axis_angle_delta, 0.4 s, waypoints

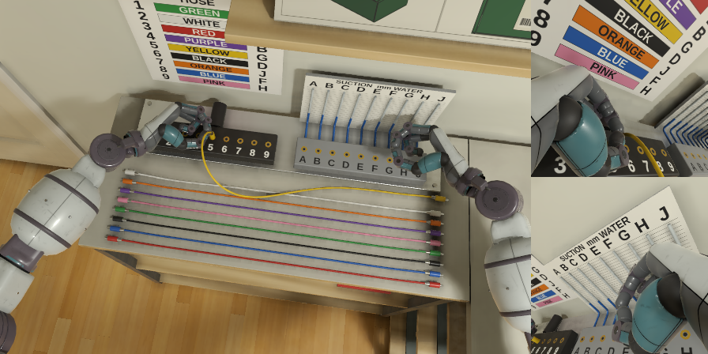R 942 -219 134, -1 92 -39, 100 1 0, 0, tips 23 50 132, 29 66 135, 9 55 85. L 946 217 69, 2 -93 -37, -100 -2 0, 0, tips 24 -48 134, 28 -63 136, 9 -56 78. Base. Camera 478 -9 1094, 34 6 -94, 16 -99 -1

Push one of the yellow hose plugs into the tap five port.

right position: 0.2 0.0 -0.2; rotation: -0.05 1.00 0.02 0.2; thumb: 0.1 0.1 0.0; index: 0.0 -0.1 0.0; middle: 0.0 0.0 0.0
left position: 0.0 -0.2 -0.2; rotation: 0.82 0.32 -0.47 1.2; gripper: 0.1; thumb: 0.4 -2.3 -1.4; index: 0.5 2.0 -1.5; middle: 0.0 0.0 0.0
base: 0.0 0.0 0.0
